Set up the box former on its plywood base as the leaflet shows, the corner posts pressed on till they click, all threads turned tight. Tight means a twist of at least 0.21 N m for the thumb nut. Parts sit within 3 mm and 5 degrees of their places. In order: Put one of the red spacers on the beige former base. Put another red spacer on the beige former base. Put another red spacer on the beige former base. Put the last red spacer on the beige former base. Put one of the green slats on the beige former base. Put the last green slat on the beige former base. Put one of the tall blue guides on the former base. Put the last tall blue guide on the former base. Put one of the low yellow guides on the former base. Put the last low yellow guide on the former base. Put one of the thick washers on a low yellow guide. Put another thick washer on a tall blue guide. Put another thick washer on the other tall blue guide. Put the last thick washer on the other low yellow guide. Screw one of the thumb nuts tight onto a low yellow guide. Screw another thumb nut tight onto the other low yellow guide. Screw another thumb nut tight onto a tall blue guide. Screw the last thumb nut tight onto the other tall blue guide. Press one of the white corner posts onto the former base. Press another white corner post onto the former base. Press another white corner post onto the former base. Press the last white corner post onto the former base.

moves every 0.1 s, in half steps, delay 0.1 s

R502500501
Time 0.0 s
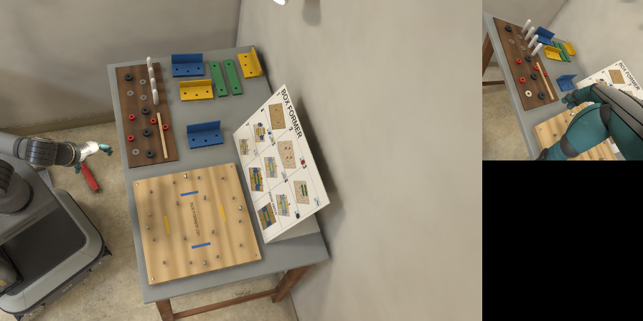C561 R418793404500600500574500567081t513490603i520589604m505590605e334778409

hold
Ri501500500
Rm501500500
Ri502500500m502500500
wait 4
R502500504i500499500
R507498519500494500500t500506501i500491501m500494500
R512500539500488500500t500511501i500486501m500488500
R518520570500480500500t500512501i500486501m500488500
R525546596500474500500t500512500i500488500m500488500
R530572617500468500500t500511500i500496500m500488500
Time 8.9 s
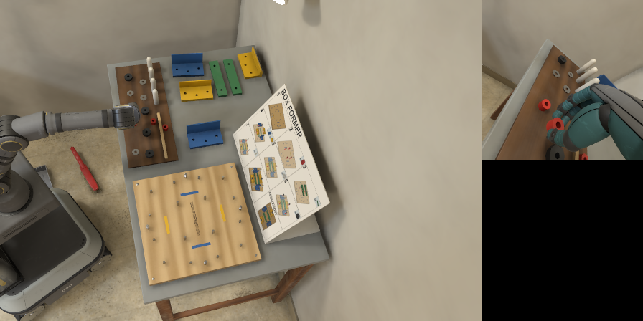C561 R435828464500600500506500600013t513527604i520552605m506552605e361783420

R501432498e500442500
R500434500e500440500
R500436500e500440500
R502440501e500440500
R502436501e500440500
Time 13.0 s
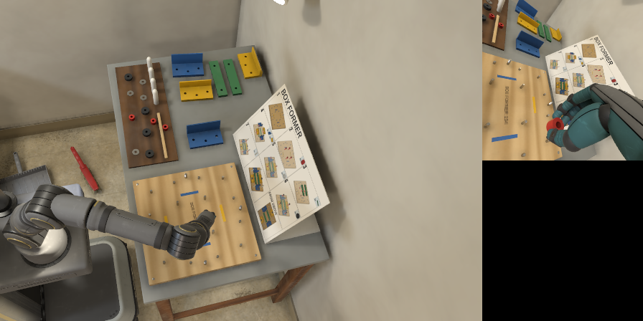C561 R499791355500600500551500586012t513527604i520552605m506552605e413746350

R518572534
R523598544500504500500
R528622552
R529636558500504500500
R527634554500504500500
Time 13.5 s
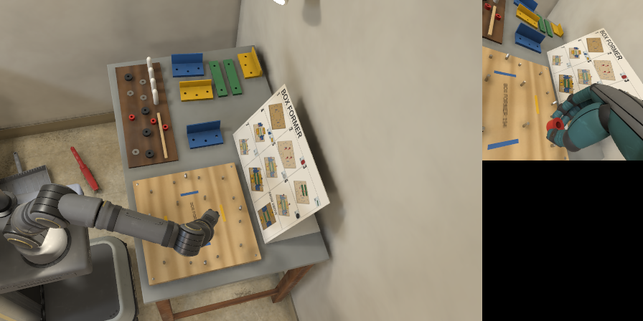C561 R503806362500600500552500585012t513527604i520552605m506552605e417748351

R524624547
R517604536
R512582525
R506554513
hold
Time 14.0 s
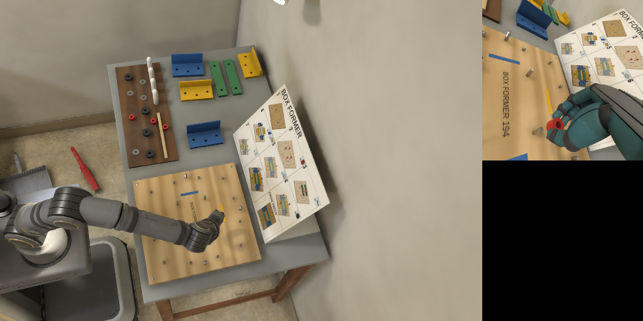C561 R507826370499600500553500585012t513527604i520552605m506552605e423753352

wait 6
R501498498
hold
hold
hold
R500506500
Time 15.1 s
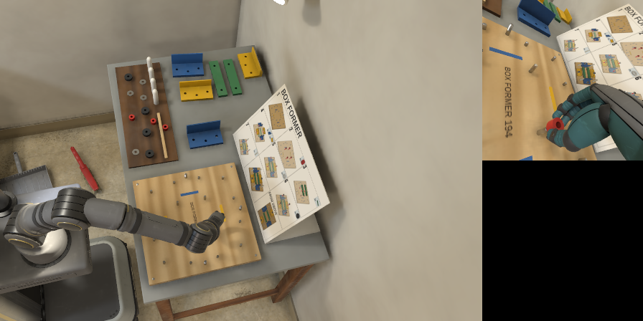C561 R507830370500600500554500584012t513527604i520552605m506552605e424754352

R500512500
R500516500
R500516500
R500514500
R500514500
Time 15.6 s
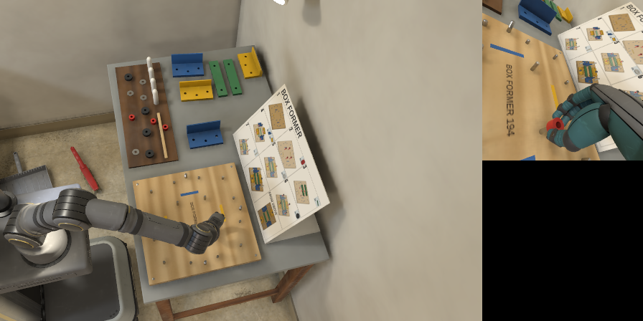C561 R507832370500600500554500584012t513527604i520552605m506552605e424754352

R500516500
R500520500
R500522500
R501522498500502500500
R501520498
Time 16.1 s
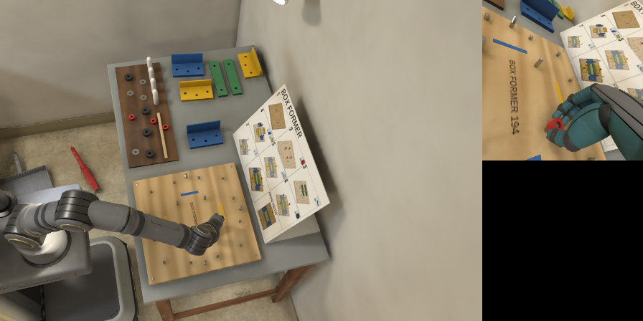C561 R507836370500600500554500584012t513527604i520552605m506552605e426755351

R501520498
hold
hold
hold
hold
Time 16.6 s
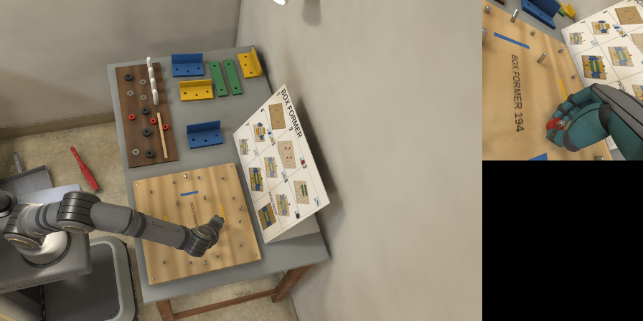C561 R507839370500600500554500584012t513527604i520552605m506552605e426756351

R500500500t501509497i500496499m499497499
R500498500t500503500i500499500m500499500
Rt500499500i500501500m500501500
Rt500499500
R500496500t500498500i500502500m500502500
R500488500t500498500i500503500m500503500
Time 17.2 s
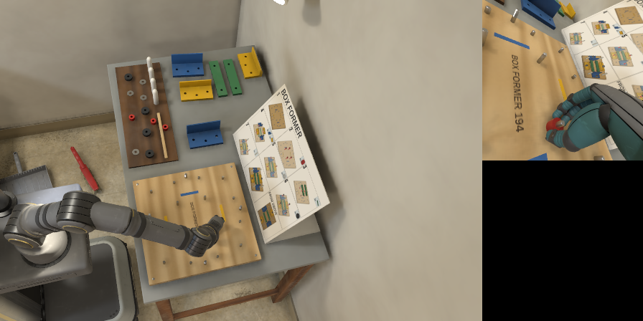C561 R507838370500600500554500584015t513525604i520554605m505553605e426756351

R500468500t500494500i500506500m500507500
R498446503500498500500t500489500i500511500m500511500
R490428522500494500500t500488500i500511500m500512500
R478420548502488501500
R460432584502480504500
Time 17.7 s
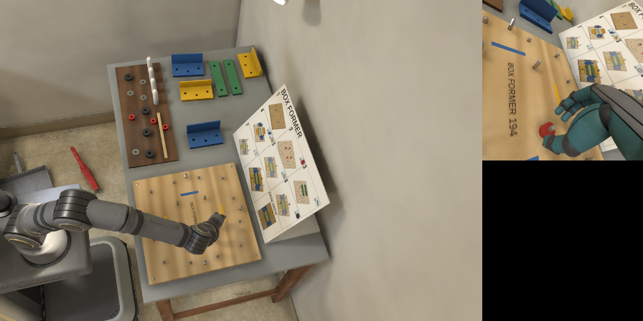C561 R507831372500600500553500585039t513514604i520565605m505565605e423753352

R445452618503472507500
R435472637504468508500
R430486648504466508500
R429492650504466508500
R428498654502464508500
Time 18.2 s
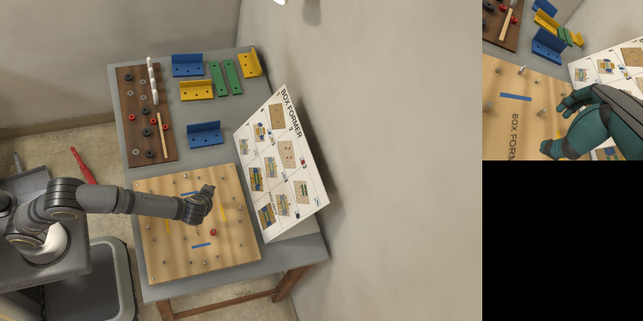C561 R496823394496600501537500593044t513511604i520567605m505568605e418749359

R428500654502464508500
R429504652502464508500
R428506651502464508500
R428510651502464508500
R428510651502464508500
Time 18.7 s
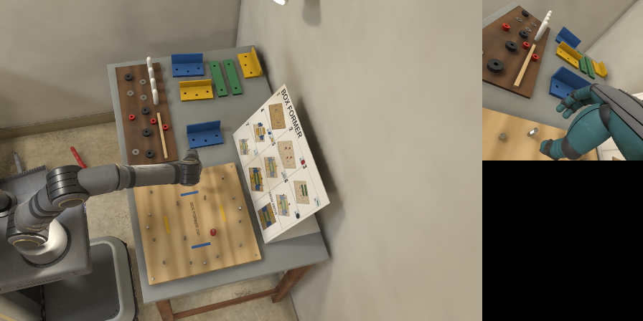C561 R484823421491600501516501599044t513511604i520567605m505568605e419750365

R428514651502464508500
R430518651502466508500
R430522648502466508500e520552581
R436526635500470507500e519558580
R443530618501474506500e515558575
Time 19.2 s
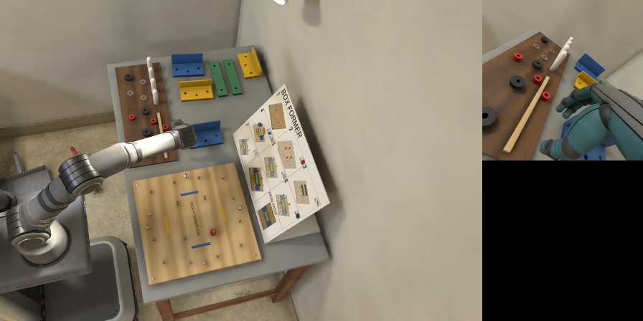C561 R469827452485599498491501600044t513511604i520567605m505568605e424759381

R457538589501480503500
R471540562501486503500
R484532535
R492520516502496501500
hold
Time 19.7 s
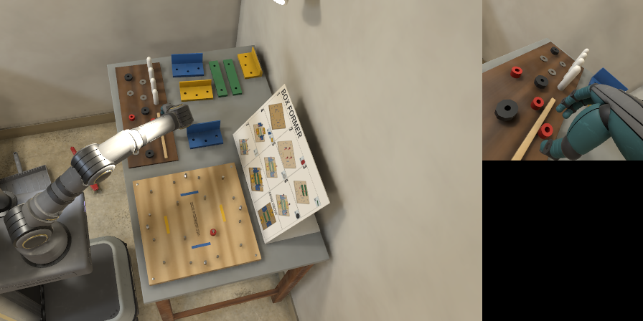C561 R462833467483598496479501598044t513511604i520567605m505568605e426767389

hold
hold
hold
R501514498t500507500i500495500m500495500
R501528498t500512500i500489500m500489500
R501540498t500513500i500488500m500488500
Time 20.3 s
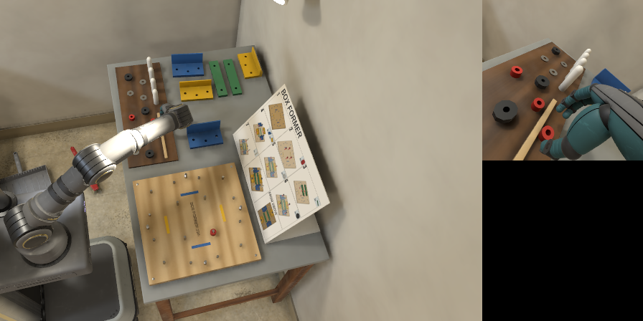C561 R462835468483598496479500598039t513514605i520565605m505566605e427768389

R501540498t500511500i500489500m500488500
R501528498t500503500i500499500m500499500
R501516498i500499500m500499500
Rt500499500i500499500m500499500
Rt500505498i499497499m500496499
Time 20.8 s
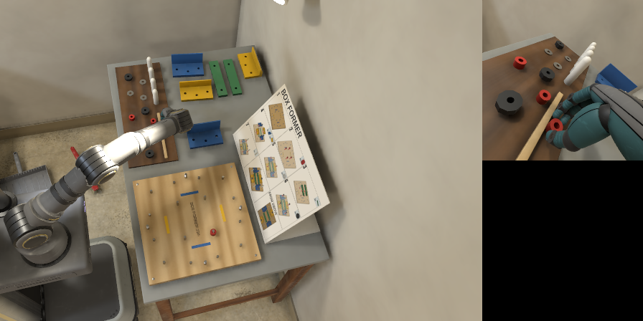C561 R462840468483598496479500598018t513525605i520554605m505556605e428770390

Rt501511497i499494499m500494498
Rt501513496i499493498m500494498
hold
Rm499494498
R501504496
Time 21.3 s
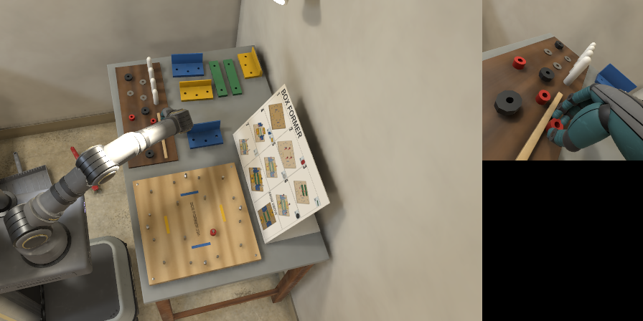C561 R462840468483598497479499598012t513528604i520553605m506553605e428770390

hold
R501500496i499493498m500494498
R501480496
R503456492
R514432476500502500500
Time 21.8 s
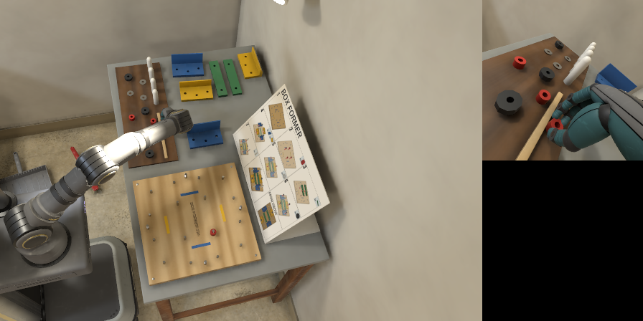C561 R462840467483598496479500598012t513528604i521552605m505552605e428769389

R529420450500506500500
R548428414500510500500
R564440386500512500500
R572456368500514500500
R577466359500514500500
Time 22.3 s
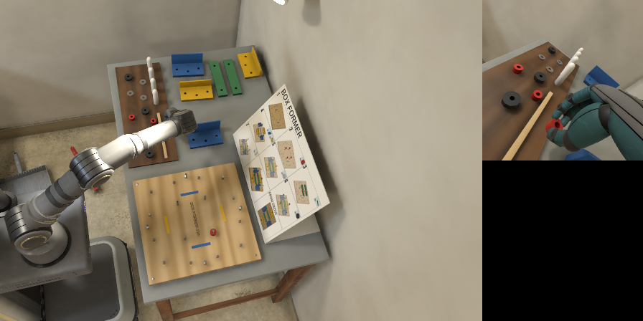C561 R469827455483599498484500599012t513528604i521552605m505552605e427761380

R580474356499516502500
R581480354499516502500
R581484354499516502500
R581490354500516500500
R581496354500516500500
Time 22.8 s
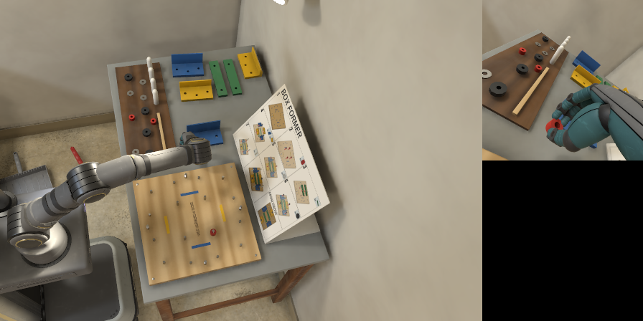C561 R484822428483598499494500600012t513528604i521552605m505552605e428759368

R580502356498516499500
R572514370498514499500
R560524389500512500500
R542540422
R525546452
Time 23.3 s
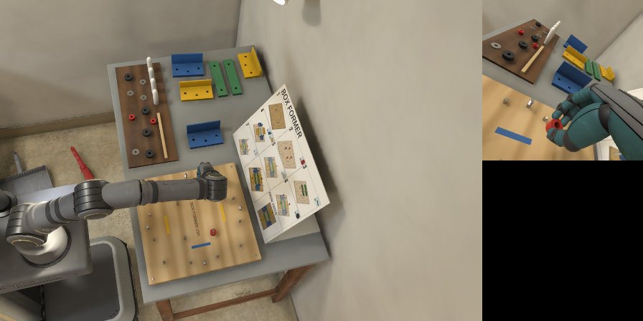C561 R498824403483599501504500600012t513528604i521552605m505552605e433764360

R512540479t499510497
hold
hold
R500502500498500499500
hold
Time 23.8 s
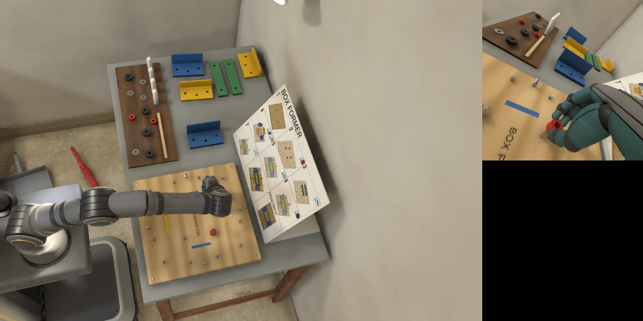C561 R500830399483598501505499600012t512527604i521551605m505552605e435766359

hold
R498500499502500497500
R498502496504500493500
R496504495505500489500t502510497i498495499m500494497
R497506498505500489500
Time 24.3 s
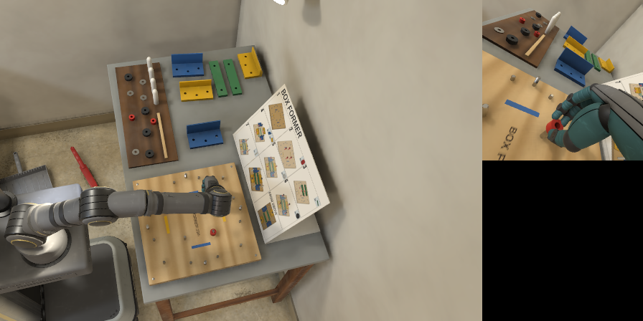C561 R500830399485599502505499600012t512527604i521551605m505552605e434765358

R497508498
R498510499503500495500e496494502
R501512498
R500514500
R500516500
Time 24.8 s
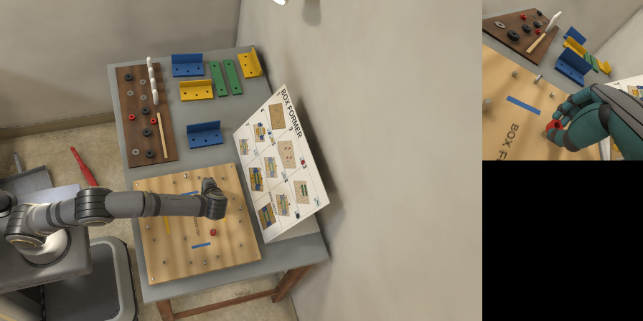C561 R499832399489599504505496600012t513527604i520552605m505552604e433763358

R500518500
R500520500
R501520498
R501520498
R501520498
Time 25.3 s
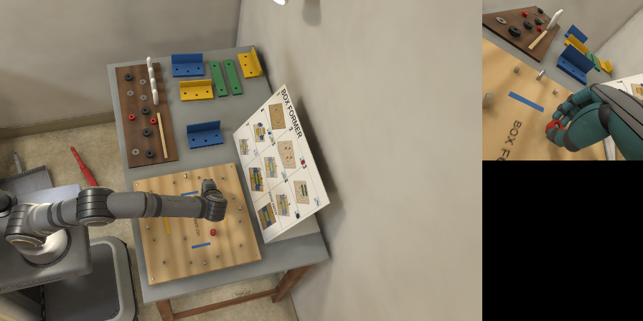C561 R499836399489599504505496600012t513527604i520552605m505552604e434764358

hold
hold
R498504499
Rt499510497i499494498m500495498
hold
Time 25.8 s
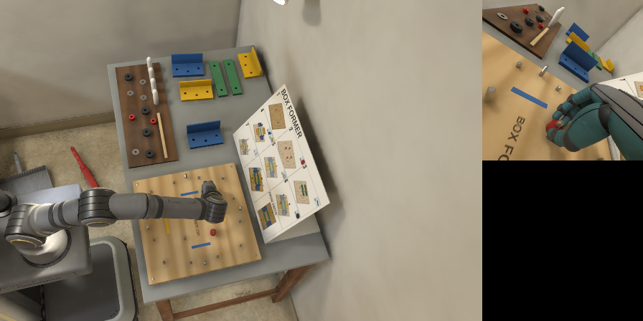C561 R500838399489599504505496600012t513527604i520552605m505552604e434765358

hold
R500498500t500508498i500496499m500496499
Rt500503500i500499500m500499500
Rt501500500i500501500m500501500
R501498498t501499500i499502500
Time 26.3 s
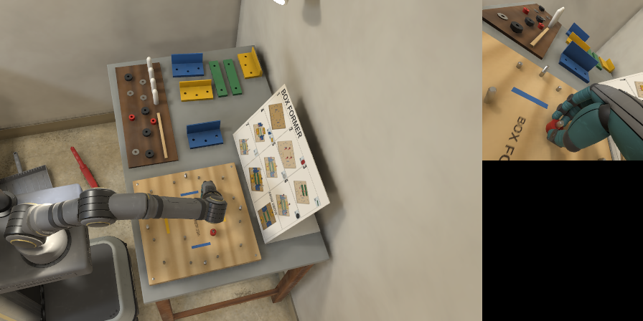C561 R499838399489599504505496600013t512527604i520552605m505552605e434765358

R501496498t500498500i500502500m500502500
R501488498t500498500i500502500m500502500
R500470500t500494500i500506500m500506500
R498448503t500489500i500511500m500512500
R488430518500496500500t500488500i500512500m500512500
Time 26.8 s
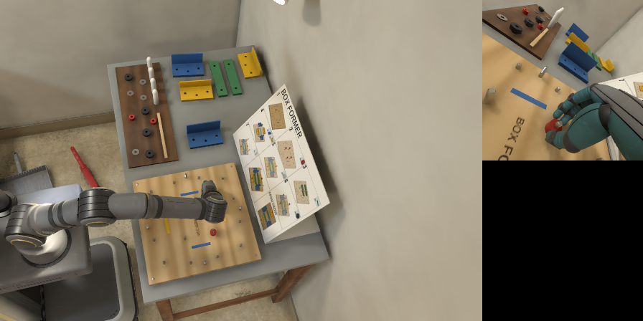C561 R499836399489599504505496600023t513522604i520557605m505557605e434764358

R472424542499492497500t500491500
R451436573499486497500
R432454601498480496500
R419472621498476496500
R411486630499474494500
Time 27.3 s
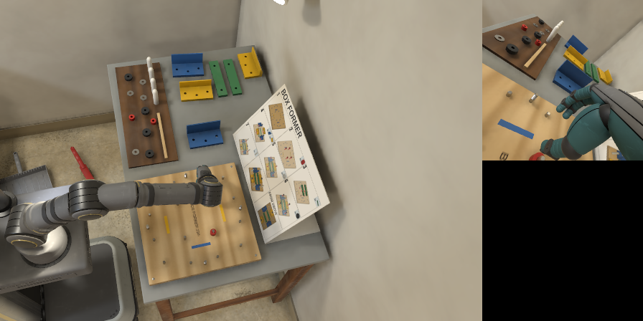C561 R494824408491600503499497600043t513512604i520568605m505568605e429758361

R408494634499472494500
R408500634499472494500
R408504634499472494500
R411506633499474494500
R409510632501474496500
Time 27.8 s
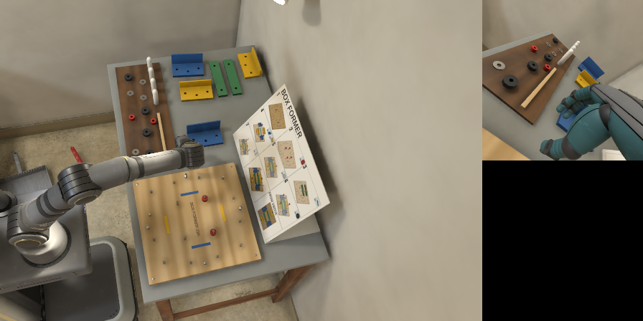C561 R476823435494600500479499598044t513511604i520568605m505568605e423754371

R409514632502474494500
R409516632502474494500
R412520629502474494500
R421526615501476496500
R432532599501478496500
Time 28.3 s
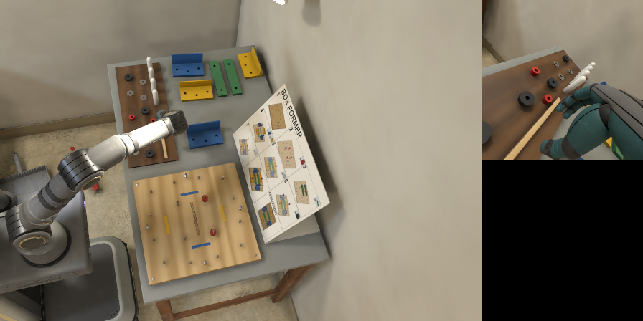C561 R461826458498600499465500594044t513511604i520568605m505568605e422757380

R451538573502484497500
R467540550502490497500
R482532527
hold
hold
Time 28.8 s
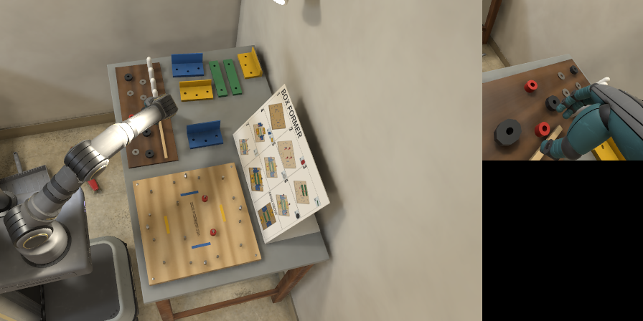C561 R451833473500600500455500589044t513511604i520568605m505568605e423763389

hold
hold
hold
R500516500t500507500i500494500m500495500
R500532500t500512500i500489500m500489500
R500542500t500513500i500488500m500488500
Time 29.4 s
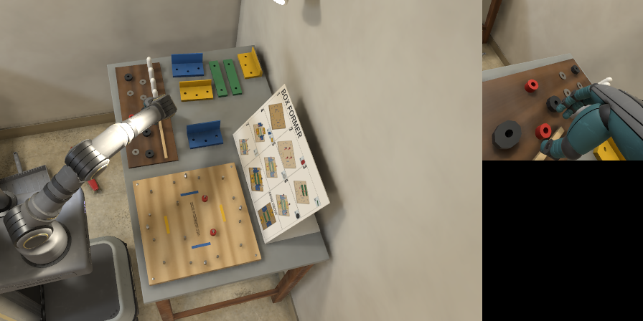C561 R450835473500600500455500589038t513514605i520565605m505565605e423764390

R501540498t500510500i500489500m500488500
R499528497t500503499i500498499m500499499
R499516497t500499500i500498500m500499500
Rt500499500
Rt500504499i500496500m500496500
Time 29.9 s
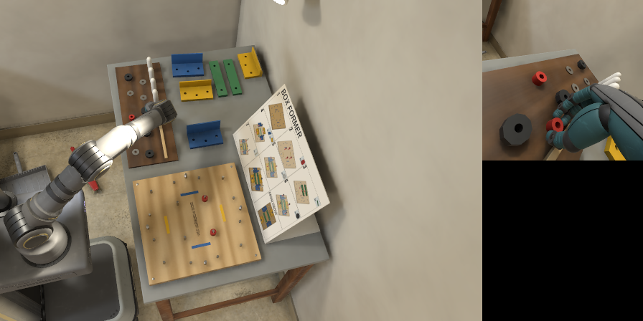C561 R450841473500600500455500589019t513524604i520555605m505555605e424766390

R501500498t501510497i499494498m500494498
Rt500501500i500499500m500499500
Rt500503500i500498500m500499500
Rt501508498i500496499m500497499
Rt501513496i499494498m500495498
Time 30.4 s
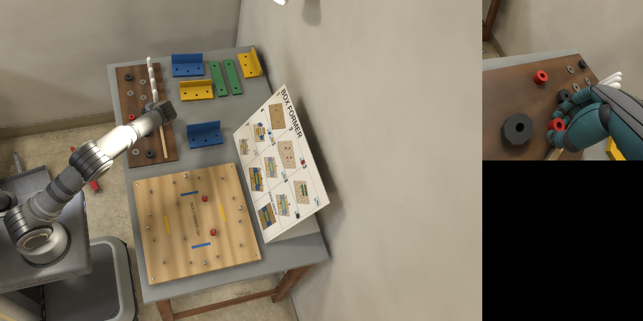C561 R450841473500600500455500589015t513525604i520552605m505553605e424766390

hold
R501494498i499494498m500493497
R501472498
R503448492
R513432463500506500500e477456473
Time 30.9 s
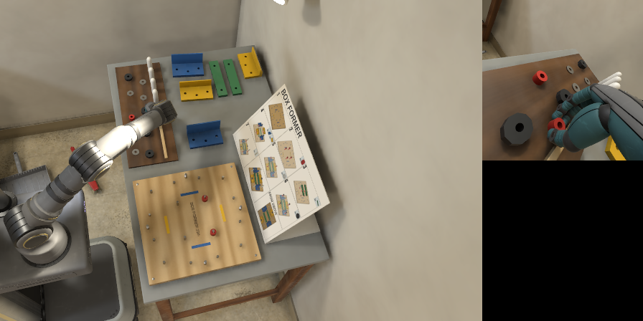C561 R450840473500600500455500589012t513527604i520551605m505553605e424765390

R525428427500514500500
R538438386500524500500
R547450358500530500500
R551464341499532502500
R552472335499534502500
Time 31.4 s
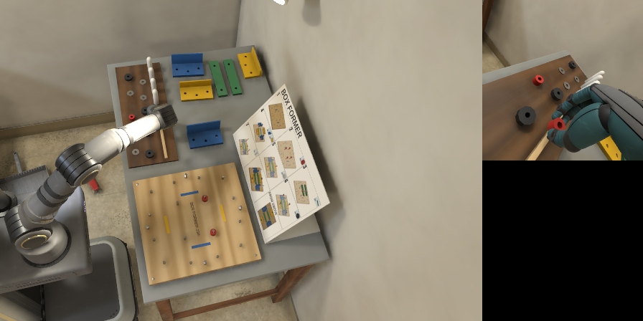C561 R456828457501600500465500594012t513527604i520551605m506553605e418752377

R555478332499534502500
R555482332499534502500
R554484329499534502500
R553488331499534502500
R553490331500536500500
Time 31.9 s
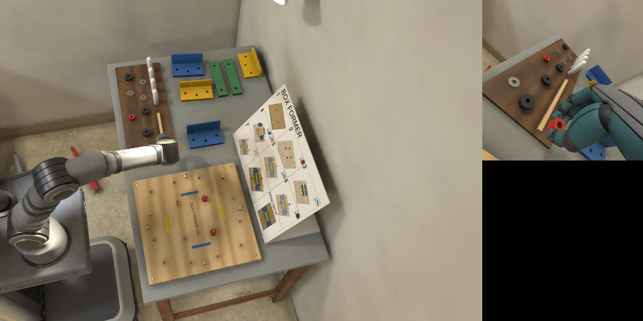C561 R466824425500600500487500599012t513527604i520551605m506553605e410744364

R555492332500536500500
R555494332500536500500
R556496330499534502500
R556500330497534501500
R553506334497534501500
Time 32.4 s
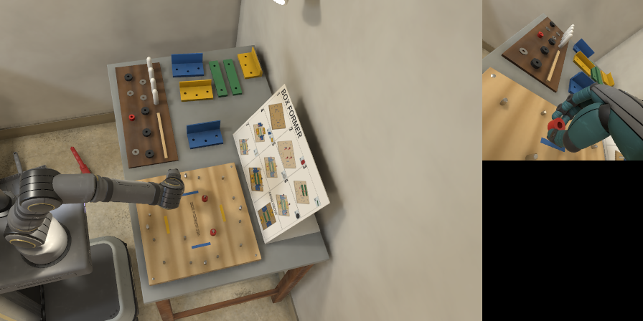C561 R476823394500600501510499599012t513527604i520551605m506553605e407743356

R549512348498532499500
R544520366500528500500
R532534401500520500500
R521542432500514500500
R512536465
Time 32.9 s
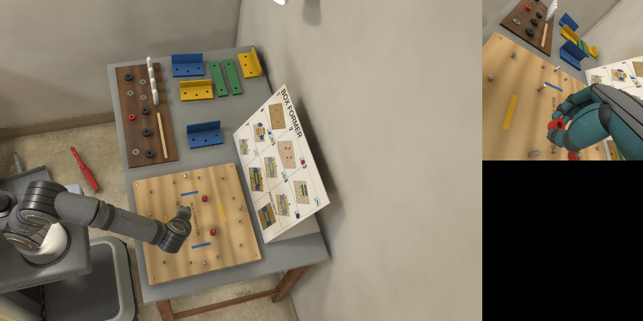C561 R485826368500600501528500596012t513527604i520551605m506553605e411745350

hold
hold
hold
R500502500
hold
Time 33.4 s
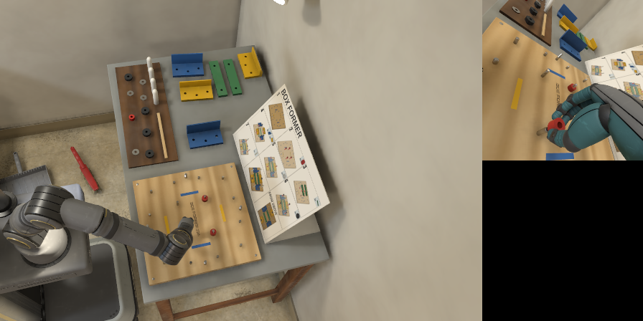C561 R486830365500600500531500595012t513527604i520551605m505553605e413746350

R500502500t502511497
R498508499
R498514499
R498518499
R498516499
R498516499
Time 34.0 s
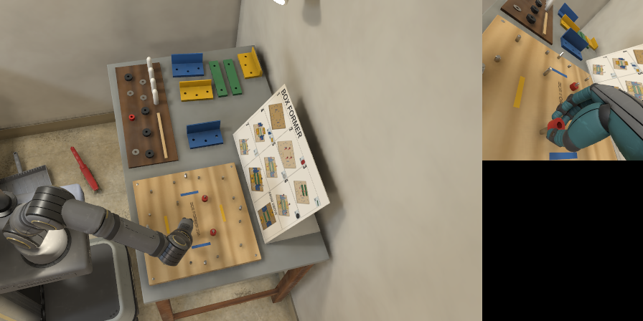C561 R485832365500600500531500595012t513527604i520551605m505552605e413747349

R500516500
R500518500
R500518500
R500520500
R500520500
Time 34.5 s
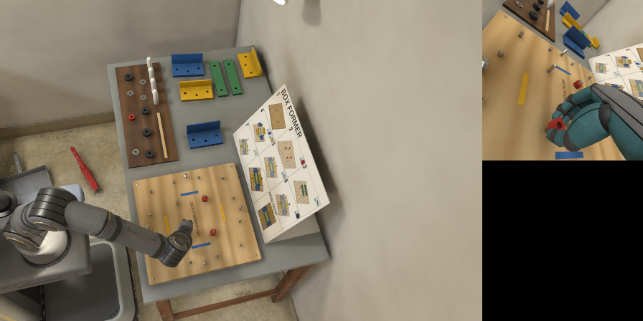C561 R485836365500600500531500595012t513527604i520551605m505552605e415747349

R500520500
R500520500
hold
hold
hold
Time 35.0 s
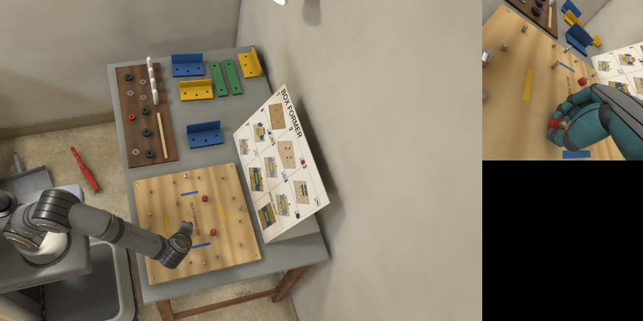C561 R485839365500600500531500595012t513527604i520551605m505552604e416748348

R501502498
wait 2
Rt501509498i499496499m500496499
R500500500t500503500i500499500m500499500
Rt500499500i500501500m500501500
Rt500499500i500501500m500501500
R502496501t500498500i500502500m500502500
R502488501t500498500i500503500m500502500
R502466501t500494500i500506500m500506500
